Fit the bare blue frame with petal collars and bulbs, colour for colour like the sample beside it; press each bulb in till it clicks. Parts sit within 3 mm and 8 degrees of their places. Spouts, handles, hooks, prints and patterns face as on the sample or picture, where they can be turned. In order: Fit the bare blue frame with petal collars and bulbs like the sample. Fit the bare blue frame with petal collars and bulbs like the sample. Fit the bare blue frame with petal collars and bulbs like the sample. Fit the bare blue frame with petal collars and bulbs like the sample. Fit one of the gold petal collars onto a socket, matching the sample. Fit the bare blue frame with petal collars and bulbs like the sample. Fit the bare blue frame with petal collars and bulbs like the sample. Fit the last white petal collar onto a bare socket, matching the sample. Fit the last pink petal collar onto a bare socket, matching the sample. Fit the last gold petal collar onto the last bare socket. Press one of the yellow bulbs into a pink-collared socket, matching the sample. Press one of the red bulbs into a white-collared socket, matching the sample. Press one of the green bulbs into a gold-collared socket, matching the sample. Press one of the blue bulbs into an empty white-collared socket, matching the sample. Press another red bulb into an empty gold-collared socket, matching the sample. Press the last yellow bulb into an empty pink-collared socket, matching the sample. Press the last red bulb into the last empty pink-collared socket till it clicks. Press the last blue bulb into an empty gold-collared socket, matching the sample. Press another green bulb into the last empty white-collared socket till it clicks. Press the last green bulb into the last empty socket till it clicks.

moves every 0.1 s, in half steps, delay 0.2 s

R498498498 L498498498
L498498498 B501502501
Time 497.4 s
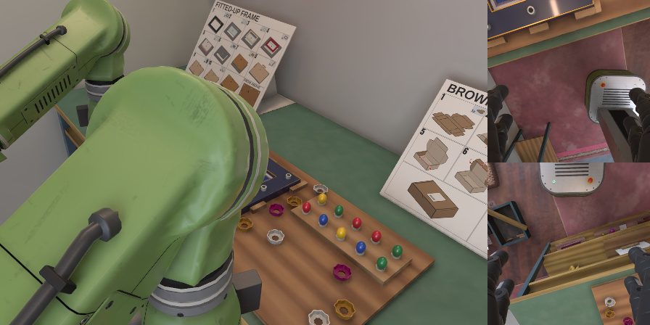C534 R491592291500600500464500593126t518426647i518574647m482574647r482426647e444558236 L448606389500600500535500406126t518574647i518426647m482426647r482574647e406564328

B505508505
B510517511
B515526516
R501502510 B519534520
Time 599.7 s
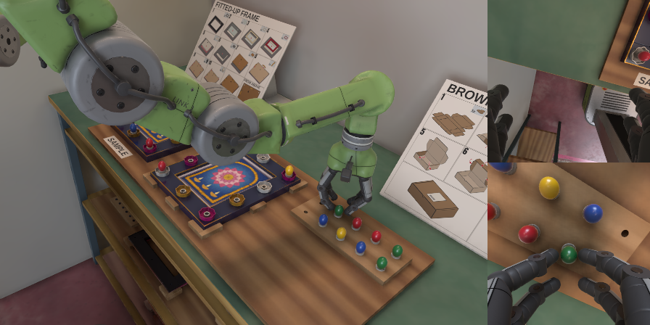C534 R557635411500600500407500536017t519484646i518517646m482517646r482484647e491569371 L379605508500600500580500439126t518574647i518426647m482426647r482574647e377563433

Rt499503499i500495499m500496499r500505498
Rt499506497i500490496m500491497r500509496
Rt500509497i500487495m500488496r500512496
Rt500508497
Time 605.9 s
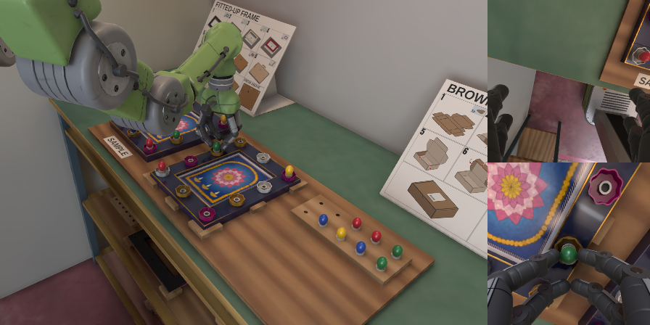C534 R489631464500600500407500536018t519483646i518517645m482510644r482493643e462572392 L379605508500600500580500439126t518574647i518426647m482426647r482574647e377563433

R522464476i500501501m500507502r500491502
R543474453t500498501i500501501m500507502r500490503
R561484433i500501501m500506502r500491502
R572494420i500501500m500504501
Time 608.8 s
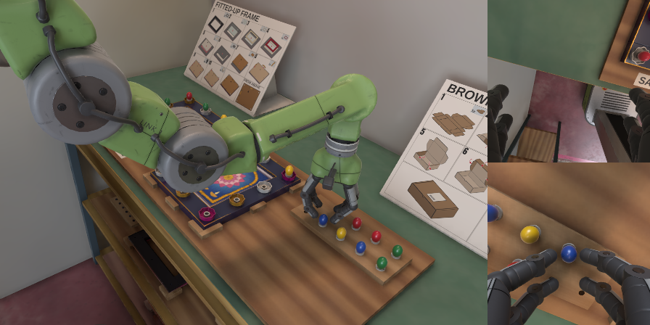C534 R547635402500600500407500537024t519480646i518520646m482520647r482480647e480576364 L379605508500600500580500439126t518574647i518426647m482426647r482574647e377563433

hold
R500498500t500502500i500498500m500497500r500503500
Rt500504500i500496500m500495500r500505500
Rt500504500r500505500
Rt500504500i500496500m500495500r500505500
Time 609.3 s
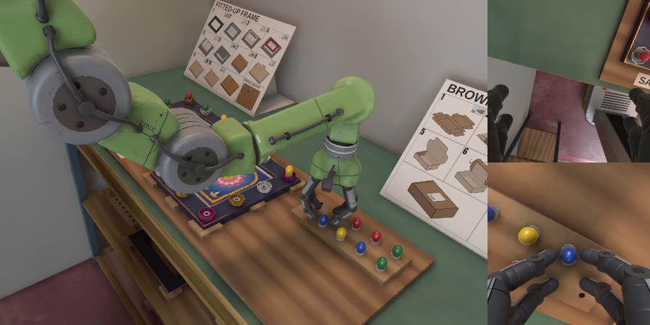C534 R548635403500600500407500537022t519481646i518519646m482519647r482481647e480576365 L379605508500600500580500439126t518574647i518426647m482426647r482574647e377563433

Rt500501500i500499500m500499500r500501500
Rt500503499i500495499m500495498r500506498
Rt500506497i500490496m500491496r500510496
Rt500509497i500487495m500488495r500513495
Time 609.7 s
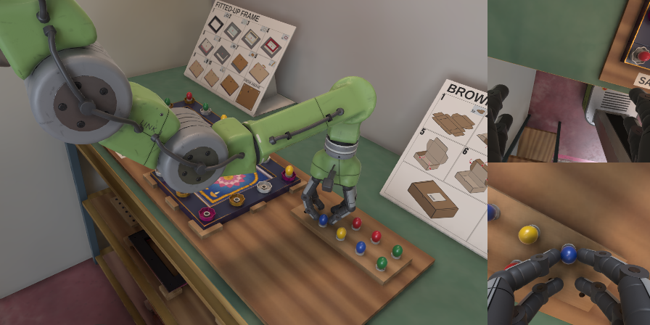C534 R548635403500600500407500537016t519484646i518516646m482514647r482486647e480576365 L379605508500600500580500439126t518574647i518426647m482426647r482574647e377563433

Rr500509496
R498496498i500488496m500494498
R498490498t500508497m500494498r500506498
R498476498
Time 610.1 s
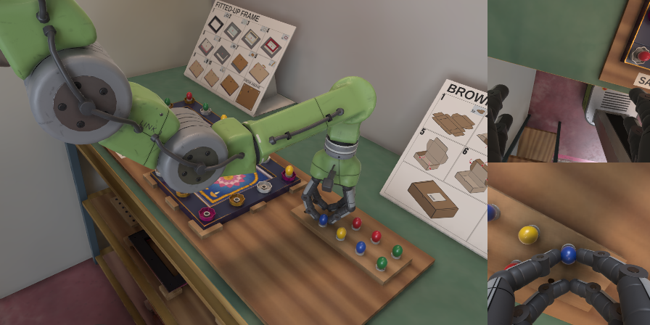C534 R547635403500600500407500537013t519486646i518515646m482507643r482494644e480577365 L379605508500600500580500439126t518574647i518426647m482426647r482574647e377563433

R496462500
R483446512
R467440526
R445448546
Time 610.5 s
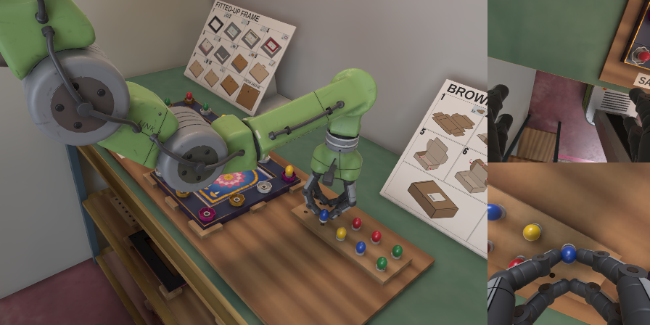C534 R547630403500600500407500537013t519486646i518514646m482507644r482494644e480575365 L379605508500600500580500439126t518574647i518426647m482426647r482574647e377563433

R426468562
R417484569
R417494569
R426502560
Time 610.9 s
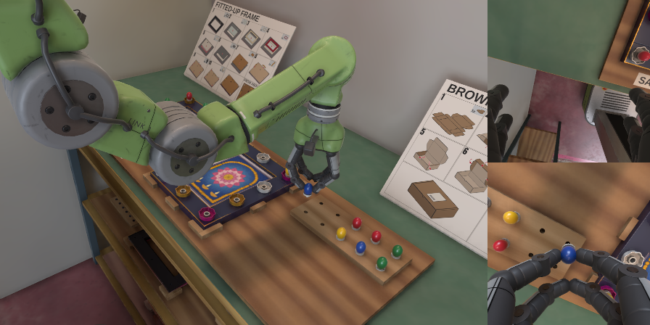C534 R534620414501600500407501537013t519486646i518514646m482507644r482494644e474575368 L379605508500600500580500439126t518574647i518426647m482426647r482574647e377563433

R441506549
R459508533
R476508519
R489506507
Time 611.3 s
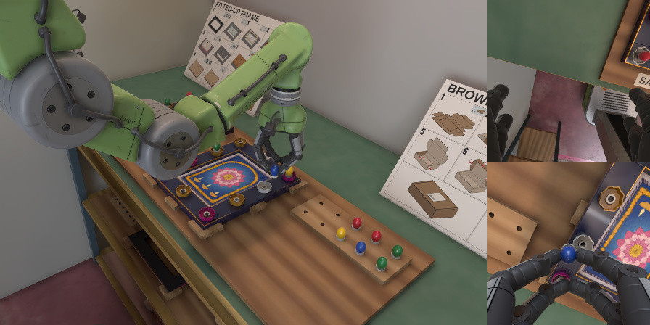C534 R520621426500600500407501537013t519486646i518514646m482507644r482494644e469577371 L379605508500600500580500439126t518574647i518426647m482426647r482574647e377563433

hold
hold
hold
R500512496
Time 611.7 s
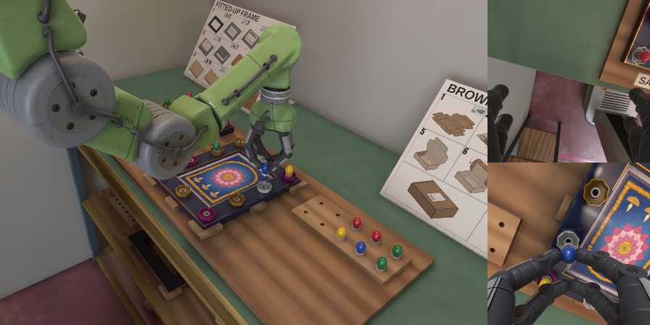C534 R518622428500600500407500537013t519486646i518514646m482507644r482494644e468577371 L379605508500600500580500439126t518574647i518426647m482426647r482574647e377563433

R500526496
R502530498
R502528498
R500522498
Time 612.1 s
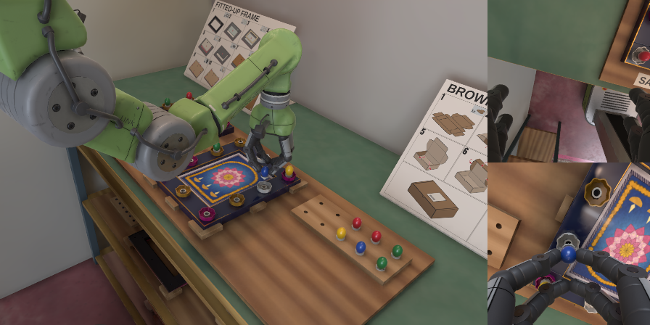C534 R518626428500600500407500537013t519486646i518514646m482507644r482494644e468578371 L379605508500600500580500439126t518574647i518426647m482426647r482574647e377563433

R498516496
R498510498
R500510498
R500506498
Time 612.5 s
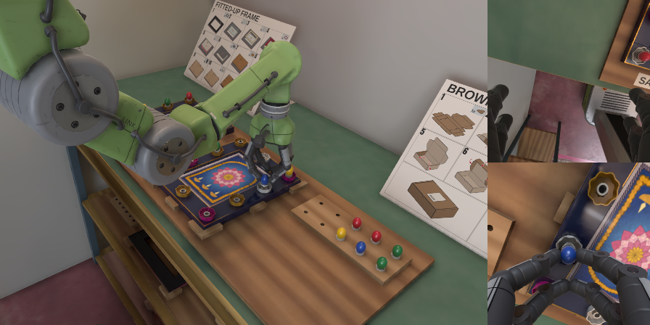C534 R518630428500600500407500537013t519486646i518514646m482507644r482494644e467579370 L379605508500600500580500439126t518574647i518426647m482426647r482574647e377563433

hold
hold
R500506498t500516492i500477489m500484491r500516491
R500512496t500526486i500463478m500471481r500529480
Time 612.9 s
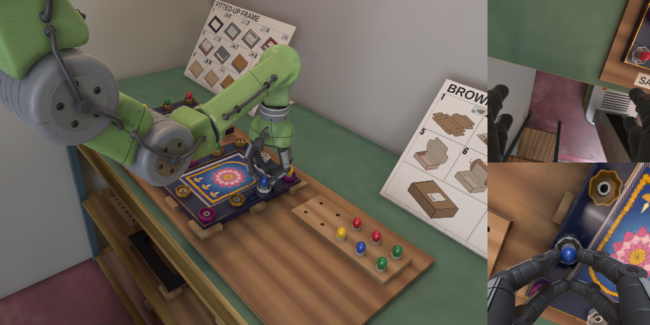C534 R518631428500600500407500537012t519486646i518514646m482507644r482494644e467579370 L379605508500600500580500439126t518574647i518426647m482426647r482574647e377563433

R498518496t500530482i500458472m500466475r500534474
R497526494i500458471m500466475
R497530494i500458472
R495532494
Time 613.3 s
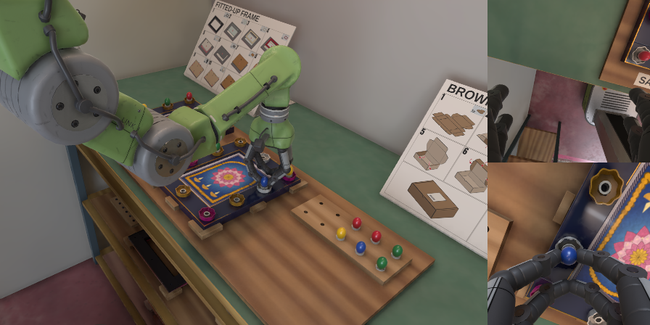C534 R518632428501600500407500537010t519488645i518514645m482505643r482495643e468579371 L379605508500600500580500439126t518574647i518426647m482426647r482574647e377563434

R495532494
hold
hold
R497520494t500516493i500477489m500481489r500519489
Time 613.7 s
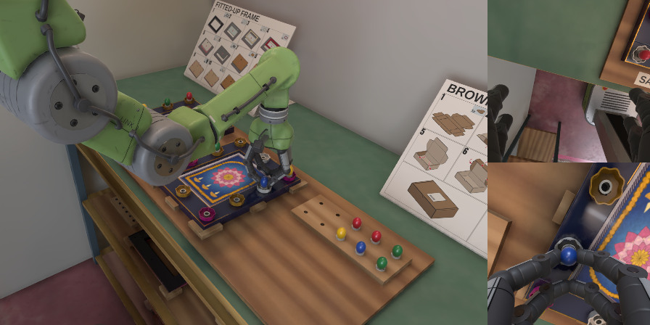C534 R518633428501600500407501537010t519487644i518514644m482505643r482495643e468579371 L379605507500600500580500439126t518574647i518426647m482426647r482574647e377563434

R497512494t500500501i500499500m500499500r500501500
R500506496t500499500i500500501m500501500r500499500
R500500496t500499500i500501500m500501500r500499500
R500496496t500499499i500501500m500501499r500499499
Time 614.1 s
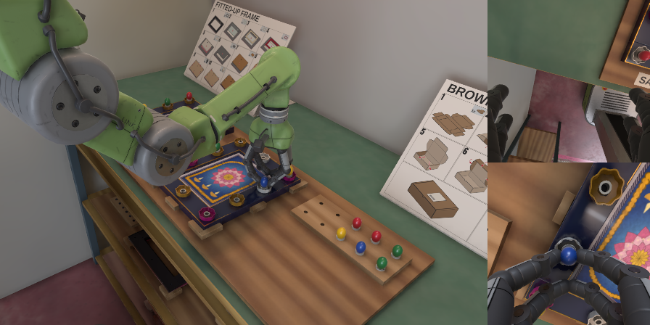C534 R518633428500600499407500537014t519485645i518515645m482506644r482494644e468579371 L379605508500600500580500439126t518574647i518426647m482426647r482574647e377564434

R500492496t500498499i500501499m500502499r500498499
R498480496m500502500
R500470496t500499500i500501499m500501500r500499500
R507464493t500501500
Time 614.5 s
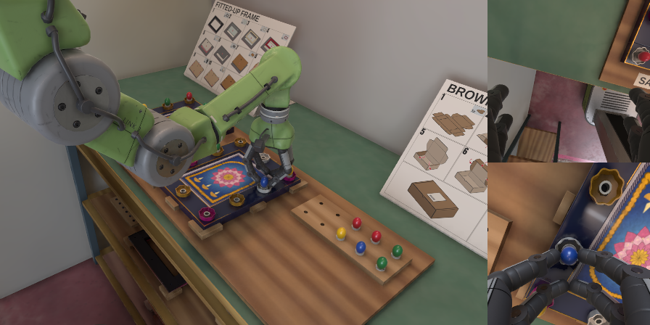C534 R518631428500600500407500537018t519483644i518517645m482508643r482492643e467579370 L379605508500600500580500439126t518574647i518426647m482426647r482574647e377563433

R521464488t500500501i500501501m500507502r500492502
R545472473t500498502i500501502m500509503r500491503
R566482461t499497502i500502502m500509503r500491503
R581492449m500506502r500494502
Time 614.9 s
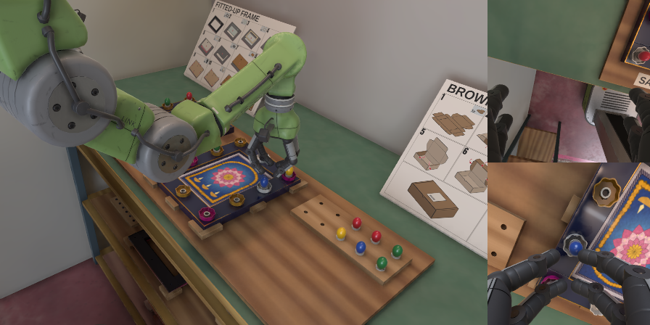C534 R523624425500600500407500537019t519483645i518518645m482513645r482486645e470577371 L379605508500600500580500439126t518574647i518426647m482426647r482574647e377563433

R591496446m500504501
R593498444t500499500
R591498444
R589502444r500499500
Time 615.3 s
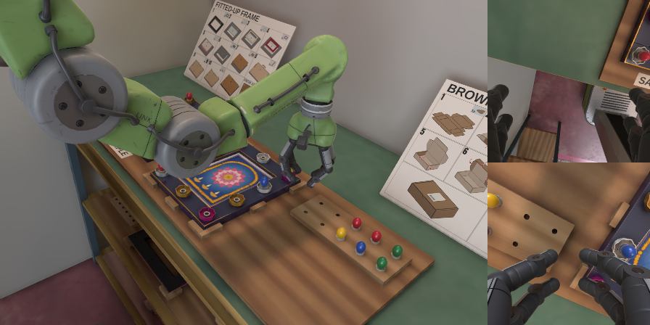C534 R541623415499600500407499537023t518481646i518519646m482519646r482481646e480573370 L379605508500600500580500439126t518574647i518426647m482426647r482574647e377563433

R587504446
R574510454
R558516464
R536520478
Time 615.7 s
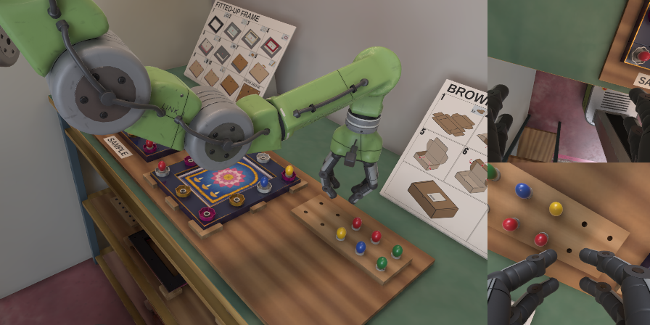C534 R560624404499600500407499537023t518480646i518520646m482520646r482480647e492568368 L379605508500600500580500439126t518574647i518426647m482426647r482574647e377563433

R515518488
R502510496
R498502498
hold
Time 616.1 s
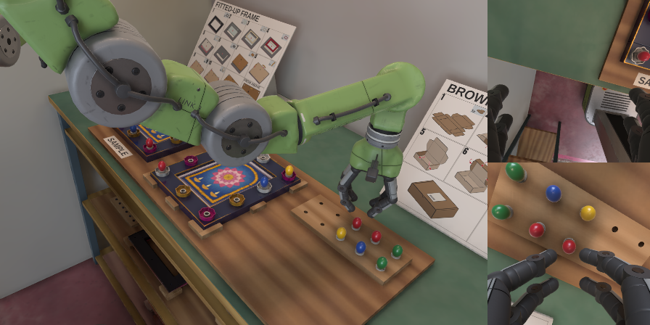C534 R565628401499600500407500537023t518480646i518520646m482520646r482480647e495567368 L379605508500600500580500439126t518574647i518426647m482426647r482574647e377563433

hold
hold
hold
R500512500
R500526500
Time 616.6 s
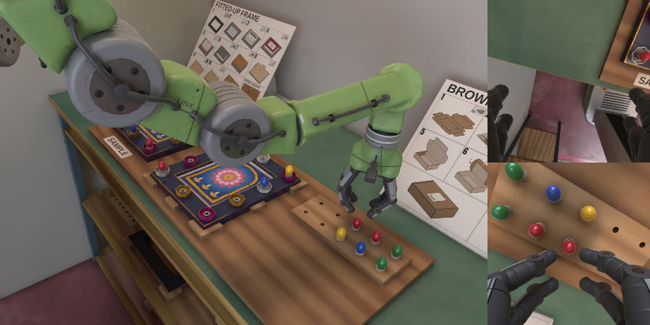C534 R565628401500600500407500537023t518480646i518520646m482520646r482480647e495567368 L379605508500600500580500439126t518574647i518426647m482426647r482574647e377563433

R498530498500498500500
R498526498
R498518498
hold
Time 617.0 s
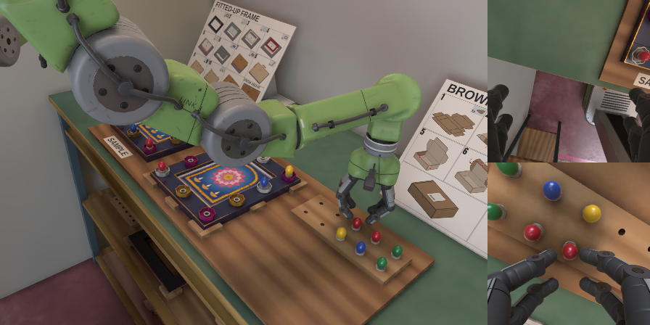C534 R565634401500600500407500536023t518480646i518520646m482520646r482480647e495568368 L379605508500600500580500439126t518574647i518426647m482426647r482574647e377563433

R498502498
Rt500502500i500498500m500497500r500503500
Rt500505500i500496500m500495500r500505500
hold
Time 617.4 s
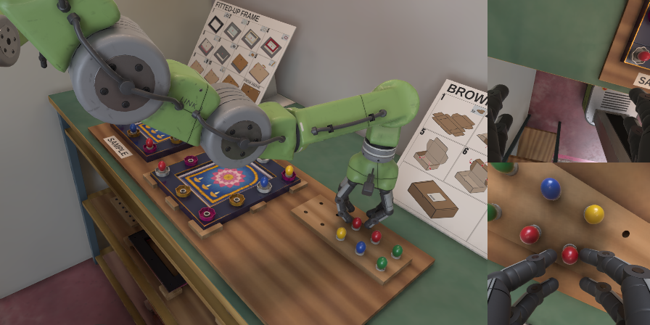C534 R565636401500600500407500536023t518481646i518519646m482519647r482480646e495568368 L379605508500600500580500439126t518574647i518426647m482426647r482574647e377563433

Rt500505500i500496500m500495500r500505500
Rt500502499i500497499m500497499r500503499
Rt500505498i500492497m500493497r500507497
Rt500508497i500487495m500489495r500511495
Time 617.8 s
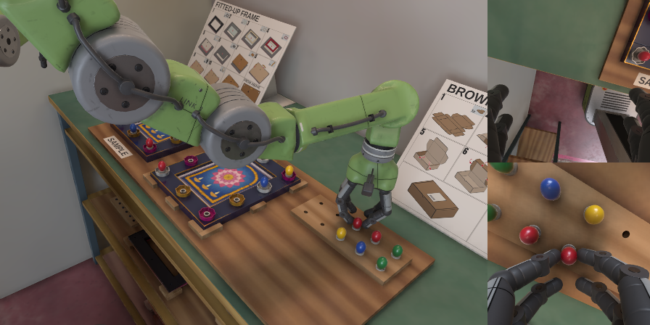C534 R565636401500600500407500536015t518485647i518516647m482514646r482486646e495568368 L379605508500600500580500439126t518574647i518426647m482426647r482574647e377563433

Rt500508497i500487495m500490496r500510496
Rt500509497m500493498r500508498
R498494500i500487496
R498488500m500495498r500505498
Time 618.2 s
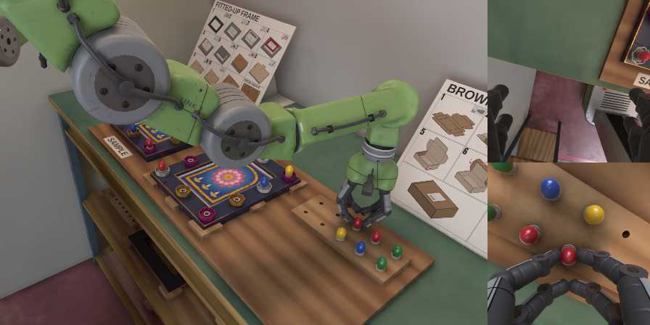C534 R565636401500600500407500536013t518486646i518515646m482506643r482494643e495568368 L379605508500600500580500439126t518574647i518426647m482426647r482574647e377563433

R498476500
R496462500
R487444511
R475434529
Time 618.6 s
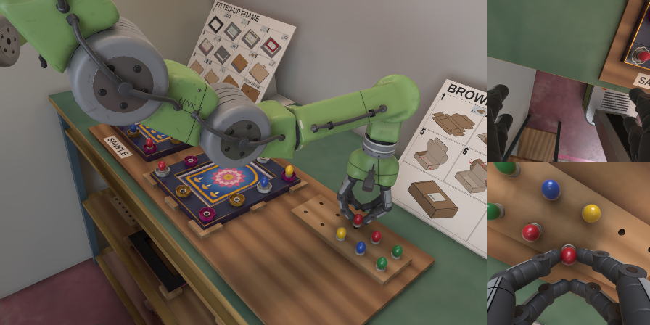C534 R565631401500600500407500536012t518486646i518515646m482506643r482494643e495567368 L379605508500600500580500439126t518574647i518426647m482426647r482574647e377563433

R457442551
R441462571
R432480582
R431492586
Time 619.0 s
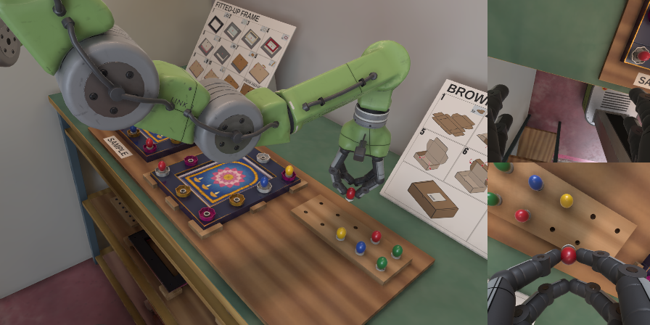C534 R556620411500600500407500536012t518486646i518515646m482506643r482494643e490567372 L379605508500600500580500439126t518574647i518426647m482426647r482574647e377563433

R429500584
R429500584
R429500584
R431498584
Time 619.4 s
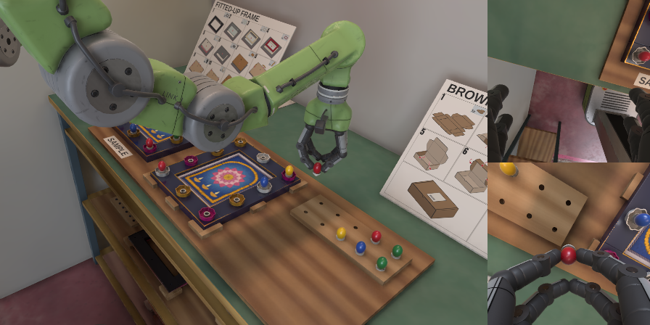C534 R541619430500600499407500536012t518486646i518515646m482506643r482494643e484568379 L379605508500600500580500439126t518574647i518426647m482426647r482574647e377563433

R431498584
R431498584
R429500586
R431498584
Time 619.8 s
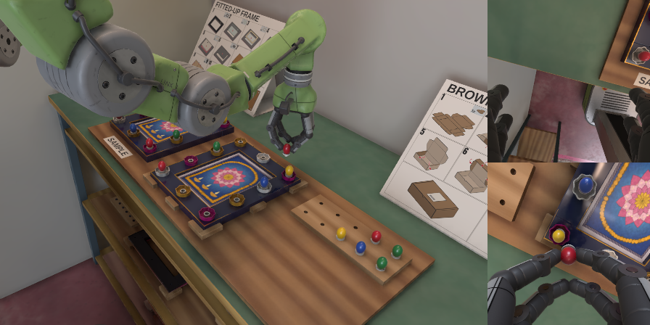C534 R527619448500600499407500536012t518486646i518515646m482506643r482494643e479566388 L379605508500600500580500439126t518574647i518426647m482426647r482574647e377563433

R430498582
R432500580
R441504571
R454508555
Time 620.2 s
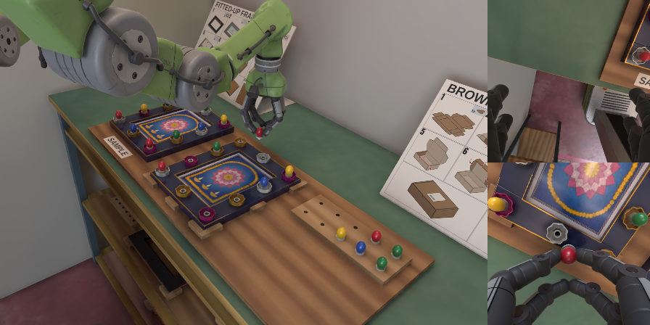C534 R512619467500600499407500536012t518486646i518515646m482506643r482494643e474561399 L379605508500600500580500439126t518574647i518426647m482426647r482574647e377563433

R470512535502500500500
R482512518
R492508505
hold
